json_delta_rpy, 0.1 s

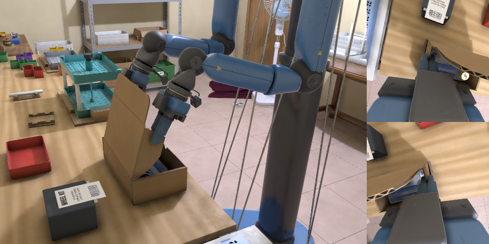R 501 -126 190, 50 0 -87, -5 -100 -3, 6. L 492 133 190, 50 4 -87, 12 -99 2, 6. Base. Camera 787 903 617, -40 -82 -42, -90 43 2

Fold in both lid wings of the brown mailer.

{"right": {"position": {"x": -7.6, "y": -0.6, "z": -6.7}, "rotation": {"roll": 0.2, "pitch": -4.6, "yaw": -0.4}, "grip": 0.07}, "left": {"position": {"x": -7.8, "y": -0.5, "z": -7.6}, "rotation": {"roll": -0.2, "pitch": -4.8, "yaw": 0.4}, "grip": 0.07}}
